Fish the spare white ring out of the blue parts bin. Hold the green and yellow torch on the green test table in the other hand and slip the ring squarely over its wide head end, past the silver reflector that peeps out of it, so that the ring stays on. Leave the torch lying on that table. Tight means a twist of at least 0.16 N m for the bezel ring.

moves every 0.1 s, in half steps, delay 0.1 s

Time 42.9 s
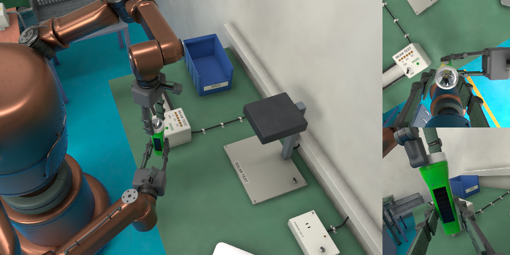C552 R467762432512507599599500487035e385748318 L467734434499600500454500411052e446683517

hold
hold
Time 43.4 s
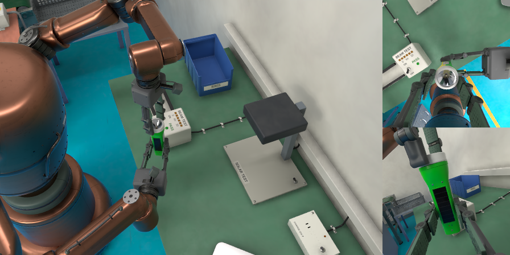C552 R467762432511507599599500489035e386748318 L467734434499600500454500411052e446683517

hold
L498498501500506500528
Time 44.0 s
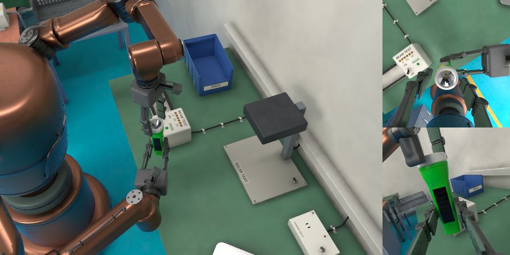C552 R467762433508507599600500492035e387749319 L467734434500600500452500412066e446683517

hold
hold
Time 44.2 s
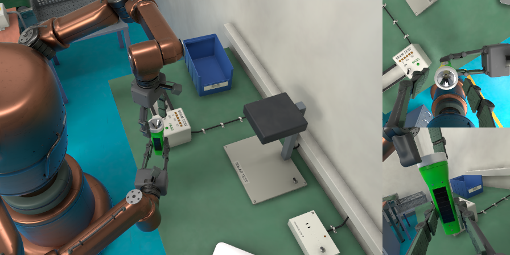C552 R467762432509507599600500491035e387749319 L467734434500600500452500412080e446683517

R500498502500502500500
R500498502 L500492502500498500500
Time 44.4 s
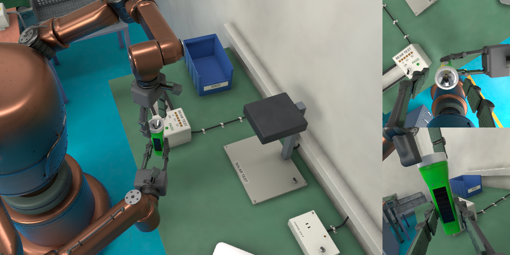C552 R467762432509507599600500491035e386748319 L467734434500600500452500412080e446683517

L500478502500494500500
L501456506500486500500
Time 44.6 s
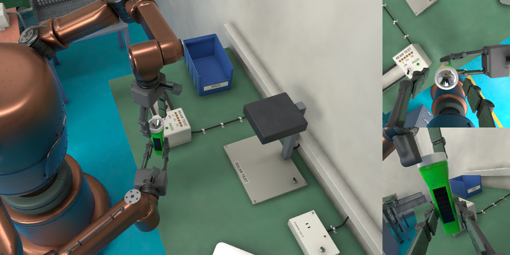C552 R467762432510507599600500490035e386748319 L467734434500600501452500412080e446683517

L502436517500476500500
R500502500496500501500 L506432545500466500500
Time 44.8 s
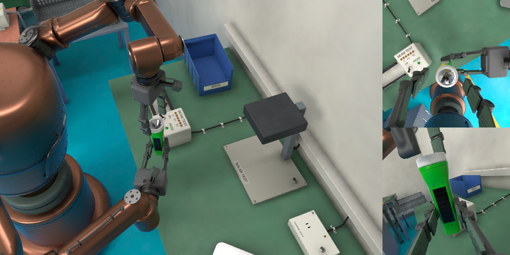C552 R467762432510507599600500490035e386748319 L467732434499600500454500411080e446682516

R500504498490498500500 L513444583500460500500
R504512493480496497500e508482500 L519462618500454500500e479480598
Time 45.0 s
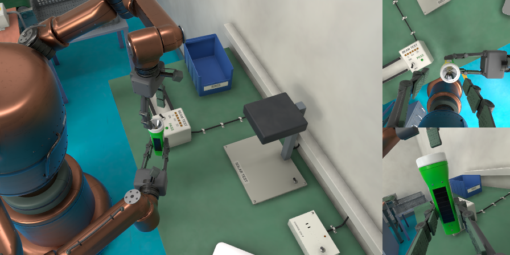C552 R467762432510508599600500490035e386748319 L468725437499600500464500407080e444679517

R509520488466492496500e516478504 L524476639500452500500e474488617
R512528482454490495500e525464508 L526482648500452500500e469494622
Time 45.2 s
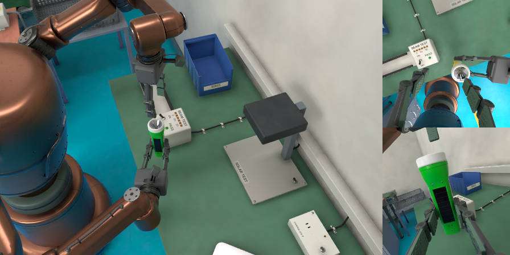C552 R467763432508513599600499492035e387746318 L469722447500600500477500403080e443678524

R515532479444488495500 L526484652502452500500e465500619
R516536475436486493500 L524486648502454500500e463504611
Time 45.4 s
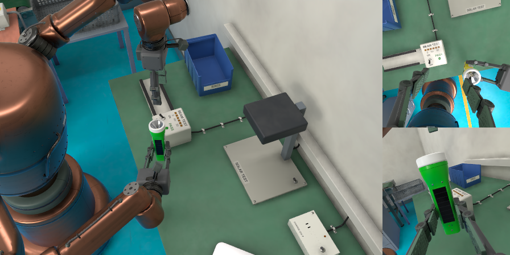C552 R468765431506522597600497494035e388745319 L471721456500600500487500401080e441677535

R519538472434486493500 L523486637502456500500e463504596
R520538470432486492500 L518488615502464500500e465504580
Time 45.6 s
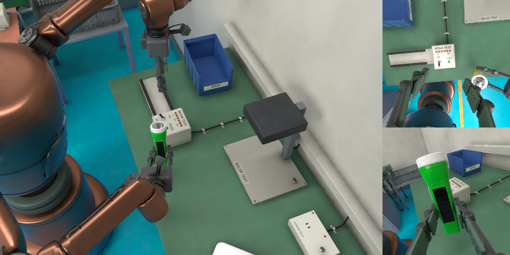C552 R469768429503538593600495499035e392739320 L473720468500600500500500400080e438677544

R520538470432486494500 L514492588502472500500
R520538470432486492500 L509494558502482500500
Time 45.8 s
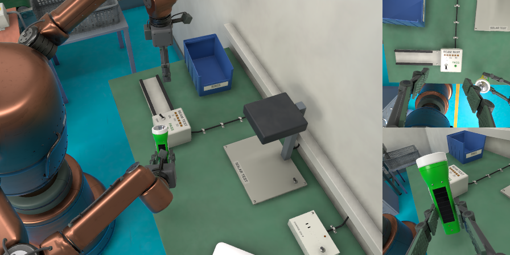C552 R471772426500558582600493506035e396732322 L475718480500600500513500401080e435677551

R520538470432486492500
R520538468432486492500
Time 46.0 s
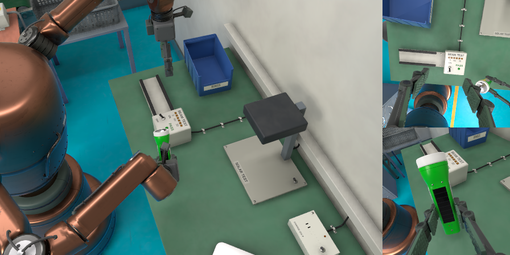C552 R473775424498572569599493511035e400726325 L476718485500600500518500402080e433678555

R520536468432486492500
R518536467432484492500
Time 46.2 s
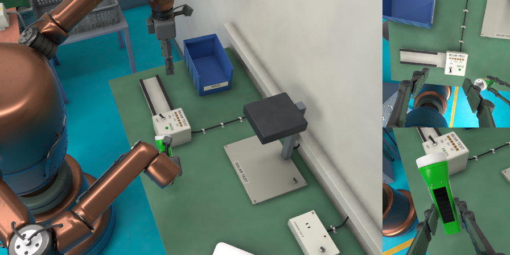C552 R474779421497584555598493516035e404722329 L476718486499600500519501402080e433678556

R518536469432484492500
R517540473434486493500
